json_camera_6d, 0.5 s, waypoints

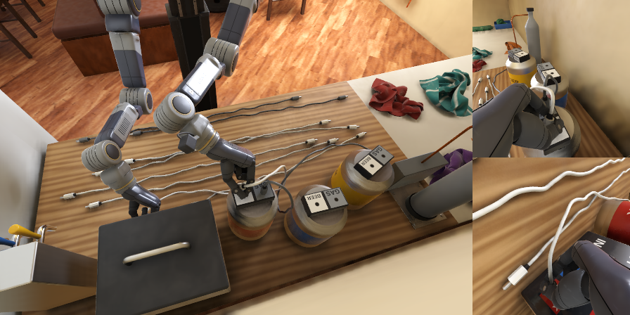R -269 202 682, -12 99 12, 85 3 53, 0, tips 20 40 123, 18 51 123, 6 45 64, -10 42 57, -22 41 52. L 17 82 554, 15 91 39, -98 18 -3, 0, tips 25 -44 121, 17 -51 124, 7 -45 62, -10 -44 55, -22 -42 50. Base. Camera 736, 0 -52 -85
{"right": {"position": [-0.269, 0.202, 0.682], "rotation": [-0.514, -0.167, 0.841, 0.850, 0.034, 0.526], "gripper": 0.000, "thumb": [0.020, 0.040, 0.123], "index": [0.018, 0.051, 0.123], "middle": [0.006, 0.045, 0.064], "ring": [-0.010, 0.042, 0.057], "little": [-0.022, 0.041, 0.052]}, "left": {"position": [0.017, 0.082, 0.554], "rotation": [0.100, 0.379, -0.920, -0.983, 0.180, -0.033], "gripper": 0.000, "thumb": [0.025, -0.044, 0.121], "index": [0.017, -0.051, 0.124], "middle": [0.007, -0.045, 0.062], "ring": [-0.010, -0.044, 0.055], "little": [-0.022, -0.042, 0.050]}, "base": [0.000, 0.000, 0.000]}

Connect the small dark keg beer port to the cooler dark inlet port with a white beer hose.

{"right": {"position": [-0.262, 0.173, 0.672], "rotation": [-0.497, -0.205, 0.843, 0.857, 0.036, 0.514], "gripper": 0.014, "thumb": [0.015, 0.027, 0.124], "index": [0.015, 0.067, 0.126], "middle": [0.006, 0.043, 0.072], "ring": [-0.010, 0.041, 0.064], "little": [-0.021, 0.040, 0.058]}, "left": {"position": [0.017, 0.082, 0.554], "rotation": [0.099, 0.380, -0.920, -0.983, 0.181, -0.031], "gripper": 0.000, "thumb": [0.022, -0.050, 0.119], "index": [0.018, -0.043, 0.121], "middle": [0.007, -0.045, 0.063], "ring": [-0.011, -0.043, 0.055], "little": [-0.021, -0.041, 0.051]}, "base": [0.000, 0.000, 0.000]}
